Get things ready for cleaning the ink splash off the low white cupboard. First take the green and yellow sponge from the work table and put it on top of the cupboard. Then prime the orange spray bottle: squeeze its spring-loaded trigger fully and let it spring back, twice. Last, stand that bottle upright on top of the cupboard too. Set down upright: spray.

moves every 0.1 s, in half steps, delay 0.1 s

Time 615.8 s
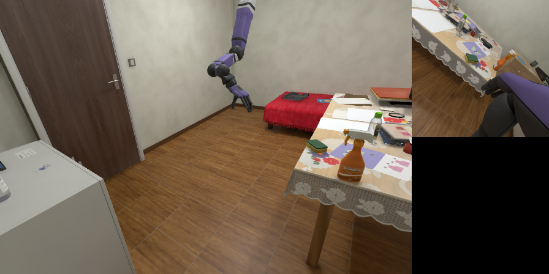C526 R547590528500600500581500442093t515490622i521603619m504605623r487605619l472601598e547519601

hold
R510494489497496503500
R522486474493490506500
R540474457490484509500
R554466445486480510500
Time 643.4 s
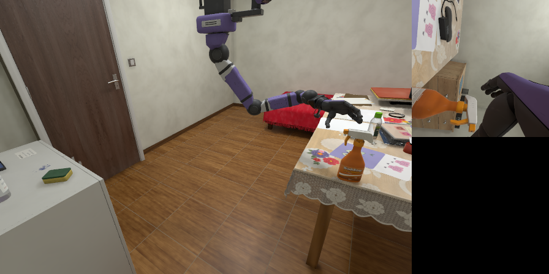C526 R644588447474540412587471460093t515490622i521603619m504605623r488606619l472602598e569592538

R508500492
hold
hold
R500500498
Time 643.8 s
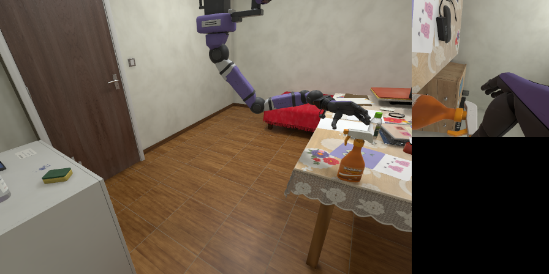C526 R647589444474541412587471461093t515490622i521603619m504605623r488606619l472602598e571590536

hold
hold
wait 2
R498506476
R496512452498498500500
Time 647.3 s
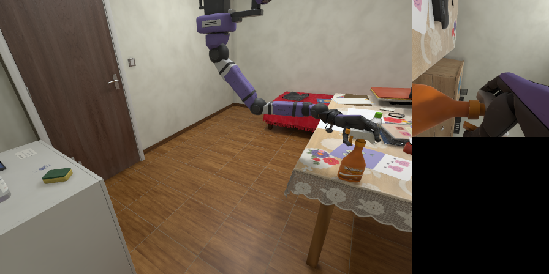C526 R645596421478539411586464463073t514504623i522594622m504591624r488593620l472593603e569588524

R502496500502502501500t501515499i499493501m499500500
R498498500501502504500t499505500i500498500m499500500
R496498501503504505500t497500500i500501500m500501500r500501500l500501500
R498498500503504505500t498501500i500501500m501502500r500503500l500502499
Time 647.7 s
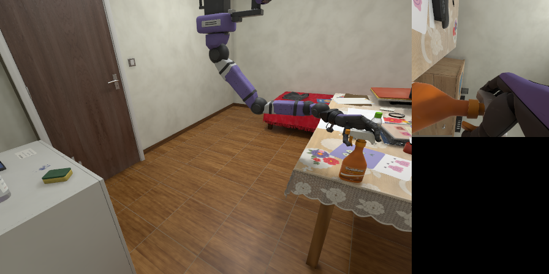C526 R645596421476540411586466461078t516501623i522596621m504592624r488593620l472593603e570587524

R498498500503502505500t499503501i499500500m501502500r500504500l500503499
R498498500501500506500t500503501i499500500m500503500r500504500l500503498
R500498500501500504500t500498501i499503499m500509500r500505501l500506497
Rt500497500i499504499
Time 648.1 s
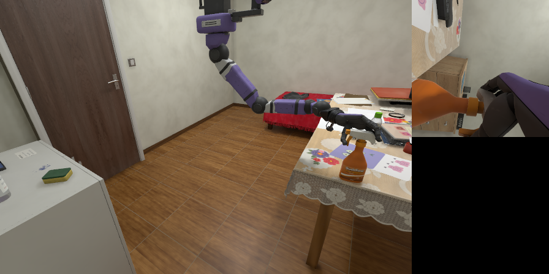C526 R644596421473541413586469459088t515495622i522600620m505595624r488596620l472595602e571586524

R500500500t500496499i499504498m500507499r500504500l500505497
Rt500497499i500502499r500504499
Rt500501500i500498501m499499500r500502499l500499500
Rt500508501i500495501
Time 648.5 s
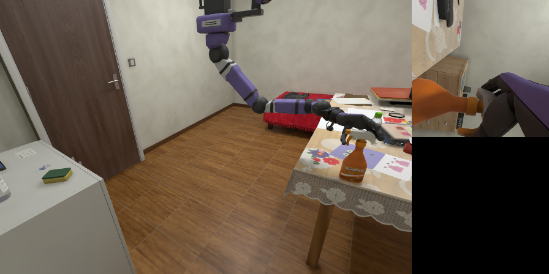C526 R644595421473540413586470459093t515491622i521604619m505604623r488602620l472601599e571586524

Rt500503500i500497501m500497500r500497500
Rt500503500i500498501m500496500l500499501
R502500500500500498500t500497499i500503499r500495500
R502500500499500496500m500496500
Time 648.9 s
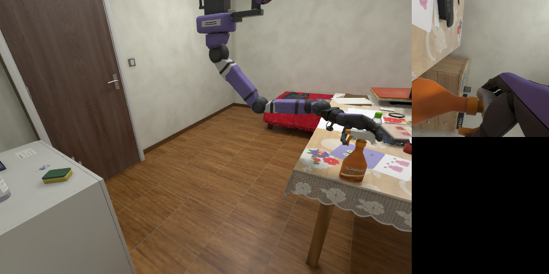C526 R644595421473540413586470459092t515495622i521601620m504602623r488601620l472599599e571586524

R504502499499500496500m500496500r500496500l500496502
R504502499497500495500m500496500r500496500l500497502
R506500499497500495500m500496500r500496500l500494503
R503500497497500495500m500496500r500496500l500498501
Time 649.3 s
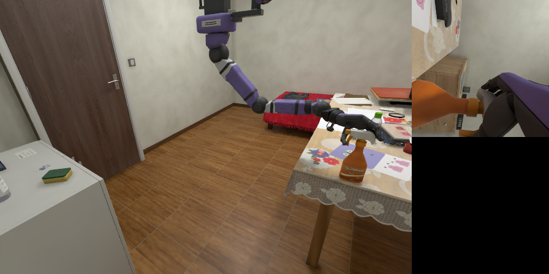C526 R645596421474540412586468460093t514492621i521603619m504596623r488595620l472596601e571586524

R503500497499500494500m500496500r500496500l500497501
Rm500496500r500496500l500496502
R502502500m500496500r500496500l500497501
Rt502510502i500496501m500499500r500503500l500501499
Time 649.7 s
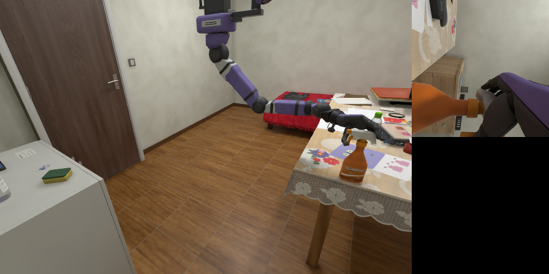C526 R646596420475540412584464460092t514491621i521603619m504592623r488590620l472592603e571586524

Rt502525502i500490503m500496500
Rt503537500i499484503m500492499
Rt503536499i499485503m500487499
Ri500483503m500484499r500498500l500499500
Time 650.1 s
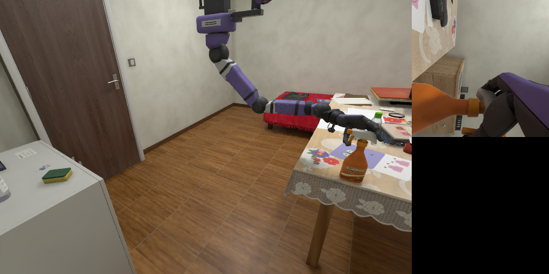C526 R646596420475540412584464460080t515501623i521598621m504593623r488593620l472593603e572586524

Rt498530494i500480502m501479497r500493500l501494502
Rt497530494r500493500
Rt496532494m501482498
Ri500486501m501485498
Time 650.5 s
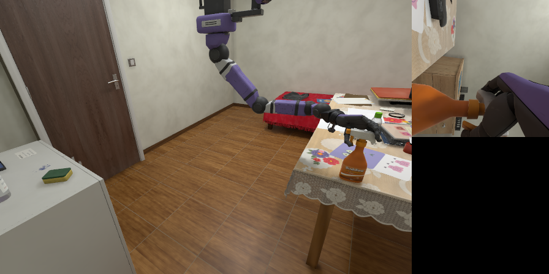C526 R646596420476540412584463460071t518503623i521591622m503587623r488587620l472588604e572586524

R499502502t495534494
hold
Rt494532495i501487502
Rt493530496i501487502
Rt492527496
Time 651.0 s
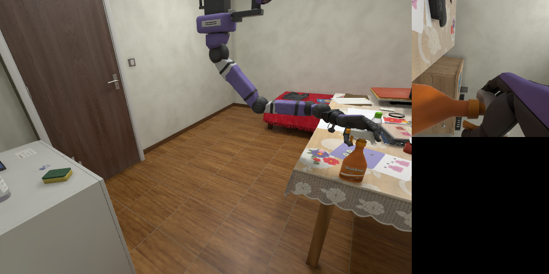C526 R646596420476540412584463460071t517504623i521593622m503588623r488586620l473587605e571586524

Rt492530495i500484502
Rt496516499i500492501m501492499
R498502499499500504500t501500500i500501500m499500500
R498502500500502506500t502499500i500502499m500502500r500502500l500501500
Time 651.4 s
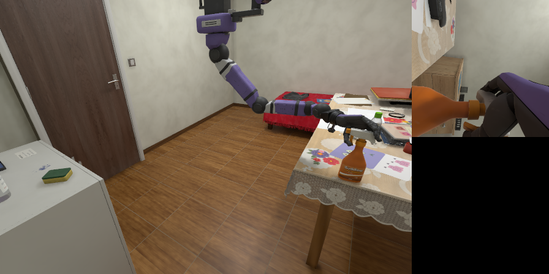C526 R646596420476540412584463460072t515503623i521594622m503588623r488586620l473587605e571586524

R500502500502502508500t502499500i500503499m500502500r500503500l500502499
R502500501t502500500m500501500r500502500l500503499
R500500502503500505500t500500499m501499500r500501500l500505498
R499500502503502505500t500501500i500499500m500499500l500502499
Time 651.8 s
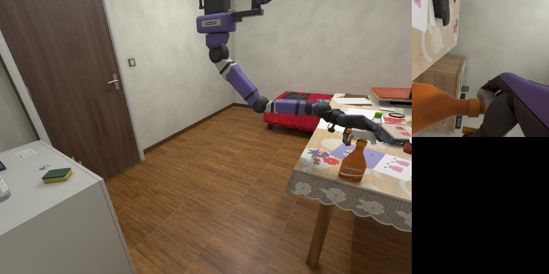C526 R645596420473539412585466459083t515498623i521599620m503593623r488589620l473588604e572585524

R501500504503502505500m500499500r500499500l500498501
R500500502501502506500t501500501i500501500m500502500r500502500l500499500
Rt501499500i500502499m500503500r500503500l500501500
R502502510500500502500t501500501i500501500m500502500
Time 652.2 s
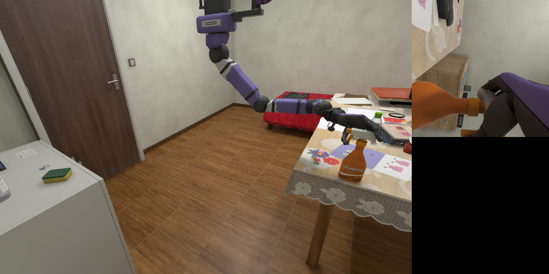C526 R645596421471540413586471458088t514494622i521601620m503594623r487590620l473590604e573584524

R513506528t501500500i500502499m500503500r500503500l500502499
R521524540505500505500t501498500m500509500r500511500l500507497
R523548540511500512500t501497500r500512500l499510495
R519568524517500518500t501497500m501506500r500509500l499508496
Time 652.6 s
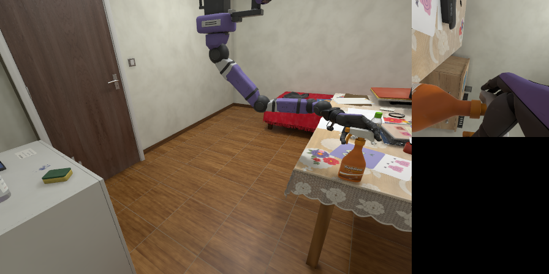C526 R647598426470541414586473457093t514492622i521603619m503599623r487596620l472593603e574584526

R511584510522500523500t500499500
R503582497522502523500
R498572490520502520500
R494558483514500513500
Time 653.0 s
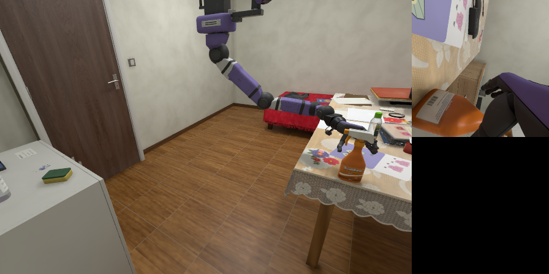C526 R649614429463547420589491455093t515490622i521604619m504605623r487605620l471601599e580579525

R488546476508498508500
R483534467505500503500
R483526465
R487518472
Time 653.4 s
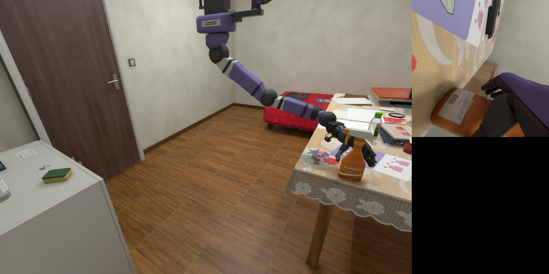C526 R647623425460549423589501454093t515490622i521604619m504605623r487605620l471601599e582574521

hold
hold
R502500501
Rt500509500i500493502m500491500r500492500l501494503
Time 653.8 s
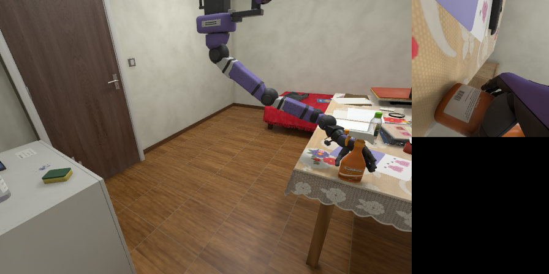C526 R645626421460550423589501454093t515490622i521604619m504605623r487605620l471601599e582573518

Rt500512500i500489503m500488500r500488500l501491504
Rt500511500m500489500
Rt500499500i500493502m500489500r500491499l500494503
Rt500495500i500493502m500495500r500497499
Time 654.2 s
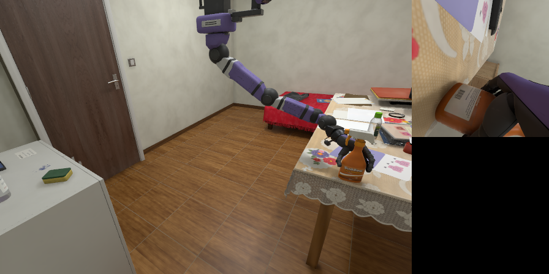C526 R645626421460550423589501454080t515499622i521594622m504594623r487595620l472593602e582573518

Rm500495500r500496500l500496502
Rt501515501i500488502m500499500r500494500l500495502
Rt501532499i499483501m500495500
Rt502544495i499477500m500492499
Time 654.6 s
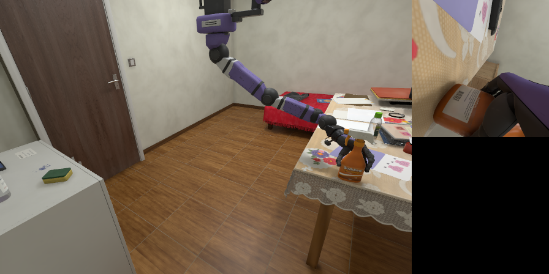C526 R645626421460550423589501454077t515496622i521589623m504588623r487588620l472588605e582573518

Ri499476500
Rt503541494i499474499m500494499r500499500l500499500
hold
Rt504540494r500499500
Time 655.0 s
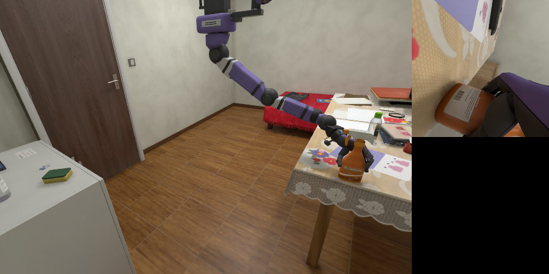C526 R645626421460550423589501454073t514499623i521589623m504585623r487585619l472585605e582573518

Rt504538495i500477500
Rt504533496i500480500m500495499
R502496500t503525499i500484501m500497500
R502476500t503519499i499486501m500498500
R500454500500498500500t502516500i499487501m500499500
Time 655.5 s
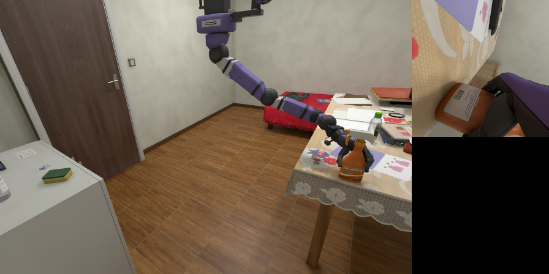C526 R645626421460550423589501454073t515500623i522590623m504587623r487584619l472585605e582573518

R497430503500492498500t499515500i498487501
R492422508500484498500t496514499
R483434515500474498500
R478452518498466500500t495514499i499487501
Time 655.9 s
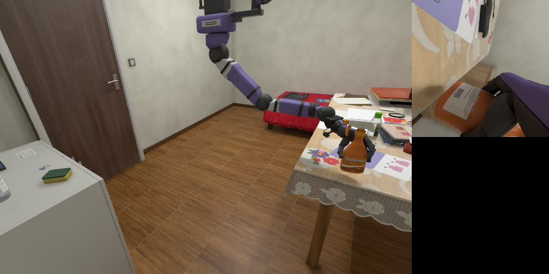C526 R644613422466550420592500461074t518500623i521591622m504587623r487584619l472585605e576581521

R474464519498460500500
R474466519498458500500
R476466519500460498500
R476466519500460498500
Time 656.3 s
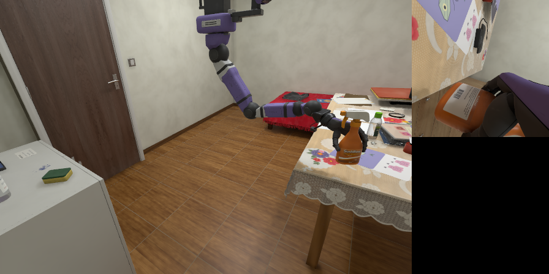C526 R640606426489550414599501487074t516500623i522591622m504587623r487584619l472585605e560593524

R476466519500460500500
R475466517500458500500
R477466516500458500500
R477468516500460500500
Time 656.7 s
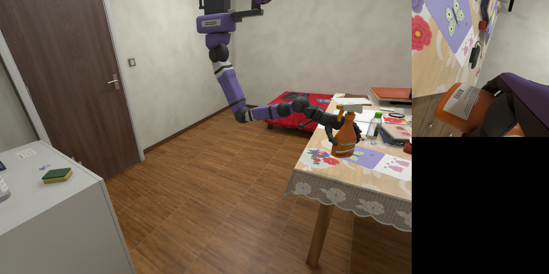C526 R636600430513550414599500515074t516500623i522591622m504587623r487584619l472585605e548598523

R479474514500464500500
R482478511502470500500
R489484507502480500500t496514499m501498500
hold
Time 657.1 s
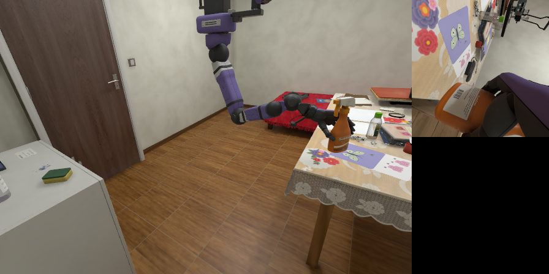C526 R632595433532549419593501537074t516500623i522591622m504587623r487584619l472585605e542598516

hold
hold
R501496498502500500500i499485501
hold
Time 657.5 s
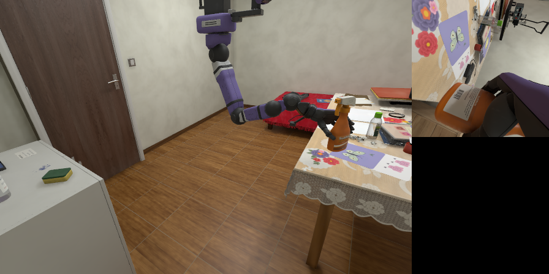C526 R632595434534550420592500539074t515500623i522591622m505587623r487584619l472585605e541597514

hold
B500500499
B500499495
B500498488
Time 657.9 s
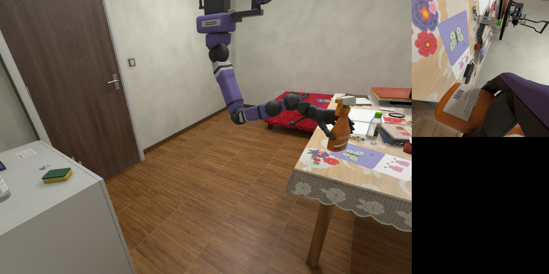C526 R632595433534550420592500539074t515500623i522590622m505587623r487584619l472585605e541597513

B500496481
B499495474
B499493468
Rt499514499i498486501 B499492461
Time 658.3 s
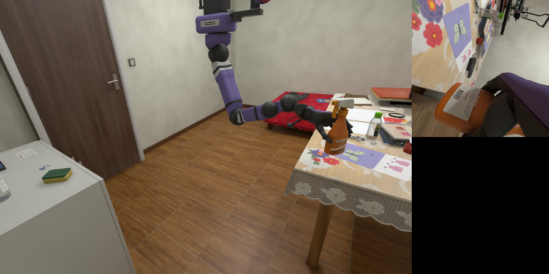C526 R624595426529550418594500533073t515500623i522590622m505587623r487584619l472585605e539597511

B499491455
B499489449
B500487444
B500486438
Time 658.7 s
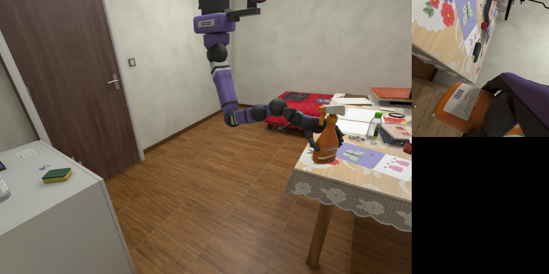C526 R605595410518550415598500521074t516500623i522591622m505587623r487584619l472585605e531596506

B500484433
B501483428
B503481425
B504480421
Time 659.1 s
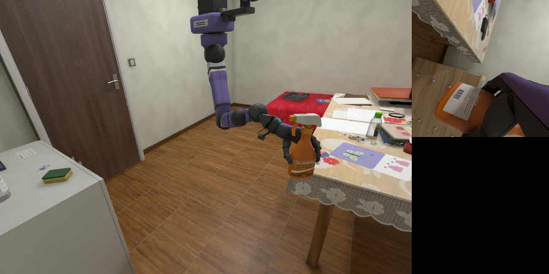C526 R577595392504550414600500505074t516500623i522591622m505587623r487584619l472585605e519596498

B505478417
B507478414
B509477412
B510477410
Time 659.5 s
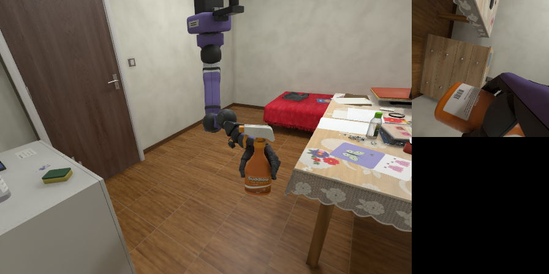C526 R530595372482550415598500479074t516500623i522591622m505587623r487584619l472585605e504596490

B511477408
B513478408
B515478408
B517479408
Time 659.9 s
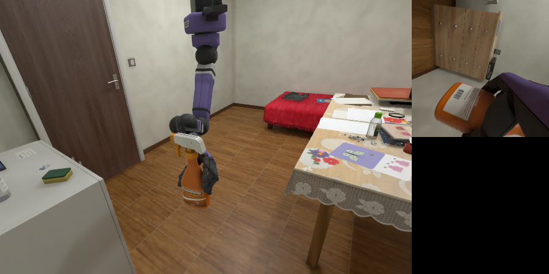C526 R488595363464550422591500458074t516500623i522591622m505587623r487584619l472585605e486596484

B518481408
B518482410
B518484412
B519486414
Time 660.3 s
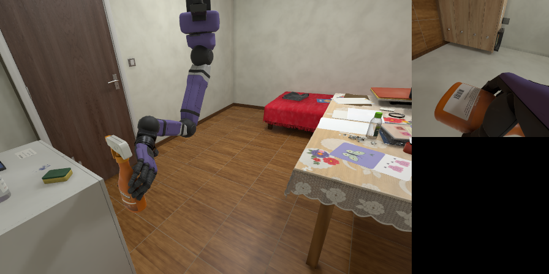C526 R440595363445550433577500436074t516500623i522591622m505587623r487584619l472585605e469596480

B519488416
B518489420
B517491424
B516493428
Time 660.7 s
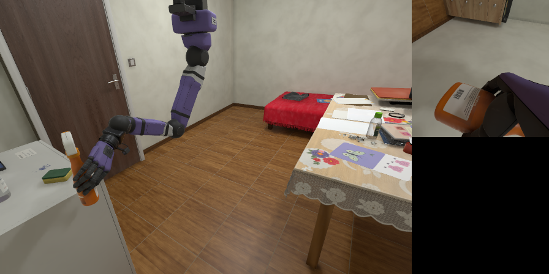C526 R395595374429550450558500418074t516500623i522591622m505587623r487584619l472585605e455596479

B515495432
B514496438
B512497443
B511497449
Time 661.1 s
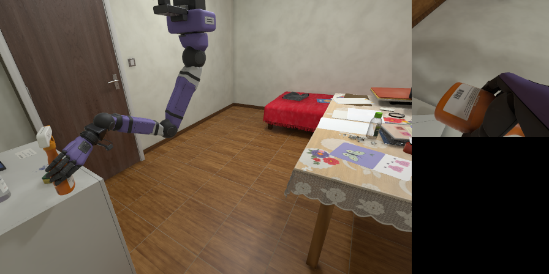C526 R368595388421550464542500409074t516500623i522591622m505587623r487584619l472585605e445596481

B509498454
B508499461
B506499467
B505499474
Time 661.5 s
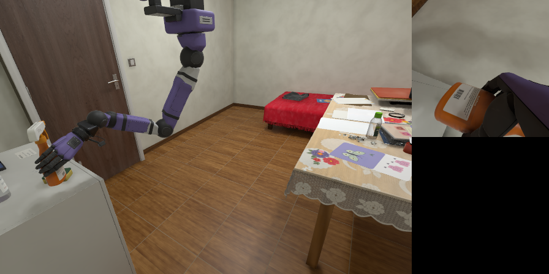C526 R352595400417550474530500405074t516500623i522591622m505587623r487584619l472585605e440596483

B504500480
B503500487
hold
hold
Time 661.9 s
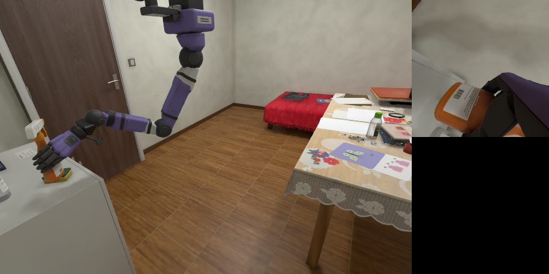C526 R346595406416550478525500403074t516500623i522591622m505587623r487584619l472585605e438596484

hold
R488514486
R473530476
R470548471
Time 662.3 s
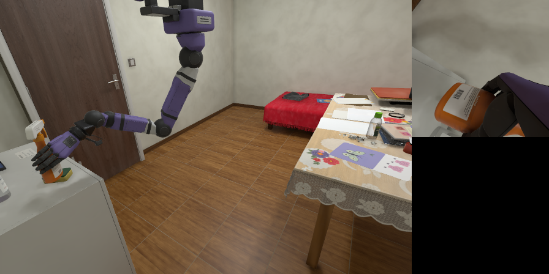C526 R344597405416550478525500403074t516500623i522591622m505587623r487584619l472585605e438596484

R477556475
R488562486
R497552495
R500530500
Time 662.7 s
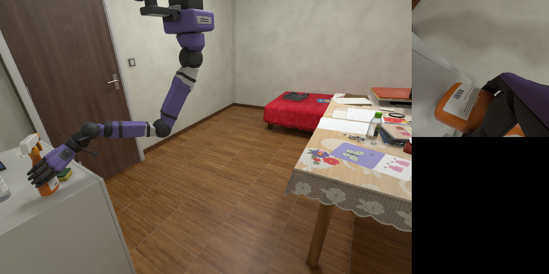C526 R340608400416550478525500403074t516500623i522591622m505587623r487584619l472585605e437596482

hold
R498498500
hold
hold
